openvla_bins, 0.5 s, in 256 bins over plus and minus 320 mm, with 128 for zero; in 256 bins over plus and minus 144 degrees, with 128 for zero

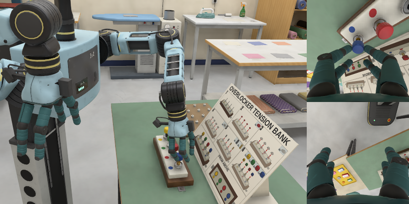R -206 62 565, -5 90 44, 28 -41 87, 112, tips 19 -66 131, 19 66 131, -19 66 131, -19 -66 131. L 102 174 925, 18 93 32, 45 -37 81, 24, tips 19 20 131, 19 -20 131, -19 -20 131, -19 21 131. Base. Camera 660, 5 -90 -44

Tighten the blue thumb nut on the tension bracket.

128 128 128 128 128 128 255 128 128 128 128 128 128 128 128 128 128 128 128 128 128 128 128 129 129 13 128 127 127 128 131 127 128 131 126 128 124 126 128 128 128
